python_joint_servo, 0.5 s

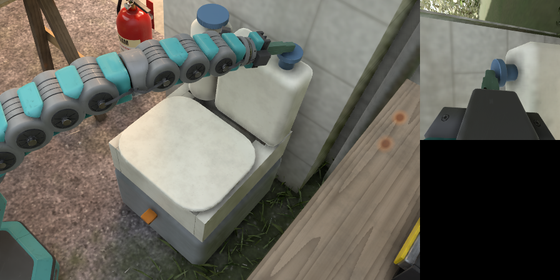R joints -22 19 -1 8 1 5 91, 923 392 762, 88 39 -27, -25 -11 -96, 0. Torso joints 184. Camera 614 -362 1447, 10 56 -82, 99 -7 7
arm.servo_j([-0.389, 0.329, -0.021, 0.147, 0.014, 0.089, 1.583])
arm.gripper.move(0.000)
torso.move(0.184)

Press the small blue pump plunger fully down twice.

arm.servo_j([-0.394, 0.335, -0.018, 0.153, 0.011, 0.079, 1.581])
